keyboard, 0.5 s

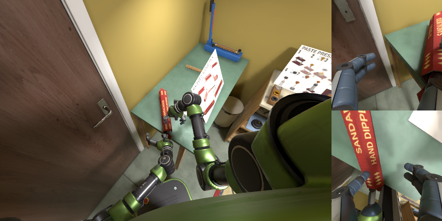R 50 775 415, -4 100 0, 100 4 7, 77, tips 0 -48 145, 12 46 146, -12 46 146. L -80 805 346, -62 31 72, 78 30 55, 119, tips 0 103 127, 12 -33 147, -12 -33 147. Base. Head -20 57. Camera 1660, 0 84 54, 100 0 0

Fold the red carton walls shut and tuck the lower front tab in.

R> f10 w1 k1 j9 x1 L> x1 thumb 0 6 -5
